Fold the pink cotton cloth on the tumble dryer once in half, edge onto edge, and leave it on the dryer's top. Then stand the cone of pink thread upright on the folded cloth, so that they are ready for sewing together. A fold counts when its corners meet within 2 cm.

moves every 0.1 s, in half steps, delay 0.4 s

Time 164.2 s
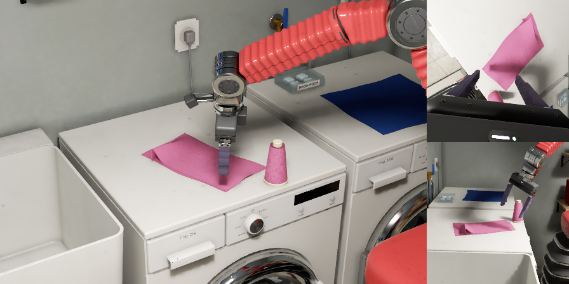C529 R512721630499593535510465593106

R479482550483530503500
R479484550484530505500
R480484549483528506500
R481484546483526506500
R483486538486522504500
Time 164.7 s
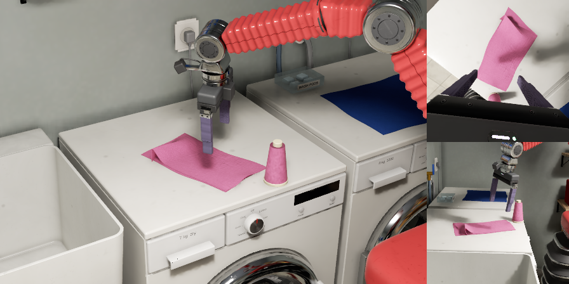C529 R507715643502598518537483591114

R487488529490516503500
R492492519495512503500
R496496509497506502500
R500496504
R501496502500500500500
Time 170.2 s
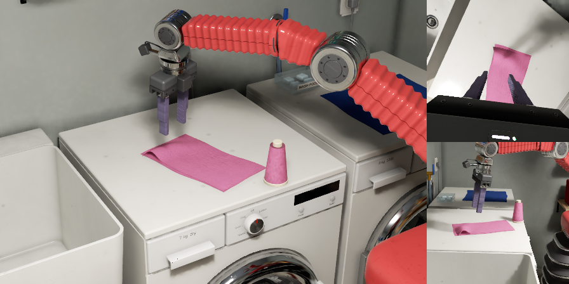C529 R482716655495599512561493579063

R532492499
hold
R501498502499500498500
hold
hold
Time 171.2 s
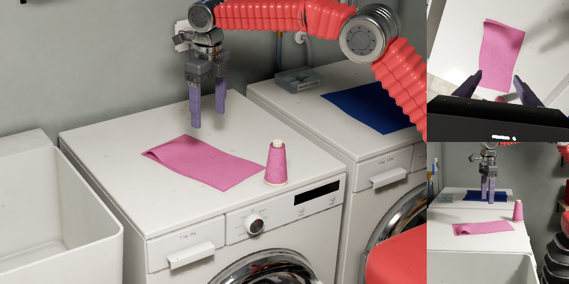C529 R502711656500600500561500579090

R429548533509502511460
R426548533509500511500
R428546532508500509500
R439540527504500507500
R452532522503500505500
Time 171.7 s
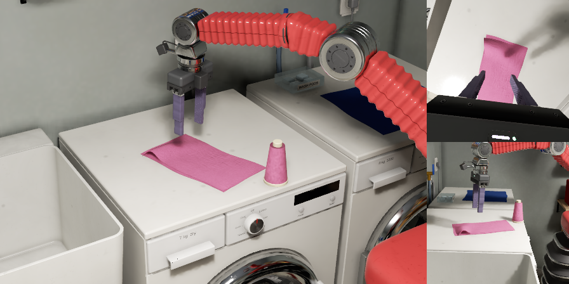C529 R488721662495600504562500579067

R473526514
R490522503
R500518500
R500520500
R500522500
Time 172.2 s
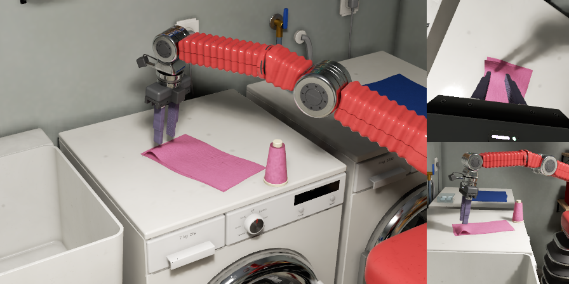C529 R472733669489599509562500579040

R502522499
R502518499
R500514500
R500494500
R502470499
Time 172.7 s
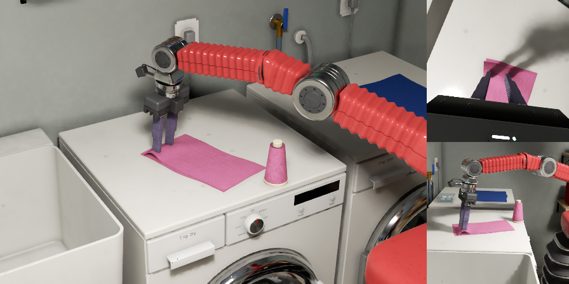C529 R471739670488599509562500579040

R509446495
R520430490
R540426481498500497500
R561434473493500492540
R571442467492500491500
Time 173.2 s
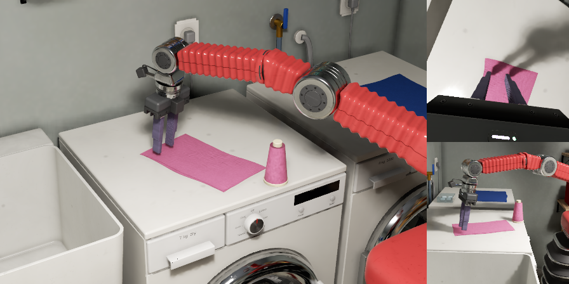C529 R471738670488599509562500579040

R577446465494500490500
R574448465494500490500
R571452467492500491500
R559460474493500492500
R546470479496500493500
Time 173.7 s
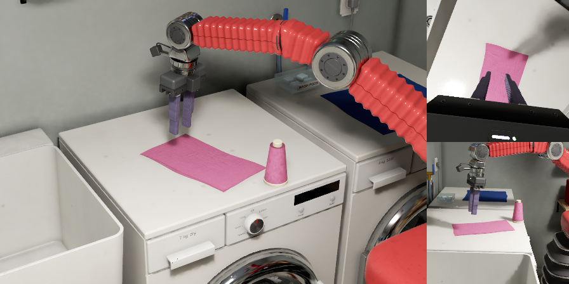C529 R485721663493600505562500579040

R525482487497500495500
R509492495
hold
hold
R522498489
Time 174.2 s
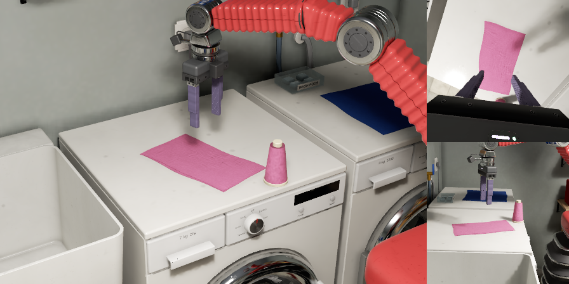C529 R501711656500600501562500579080

R545498478
R564494466
R574496460
R581496456
R583496455
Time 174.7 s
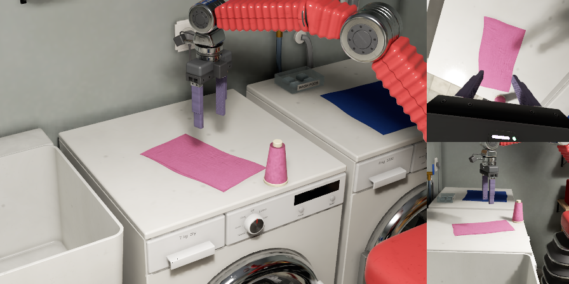C529 R505711655500600500562500579080

R584496454
R583496455499498498500
R579496460
R572496464
R555498472
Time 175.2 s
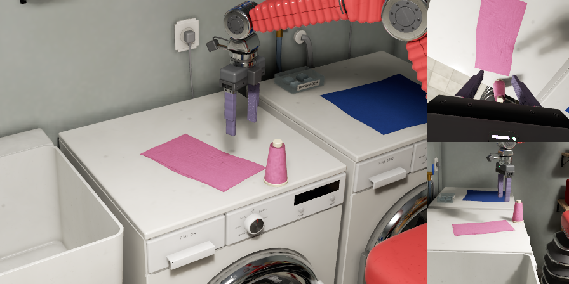C529 R525711644500600501562500579080

R539498479
R519498489
R507498496
hold
hold
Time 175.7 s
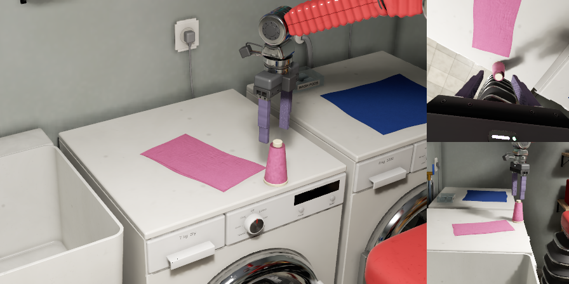C529 R544711634500600500561500579080

R502522503
R505548504
R504566502
R503570501
R502560499
R500542500
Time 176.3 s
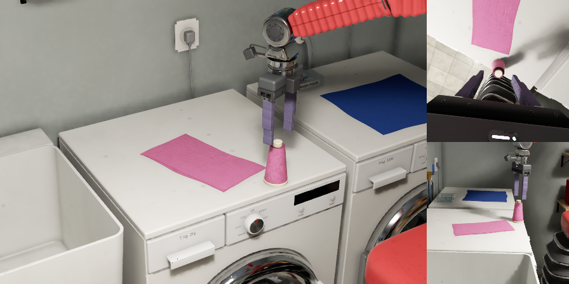C529 R546713634500600500561500579080

R500520500
hold
hold
R500498500500500500496
hold
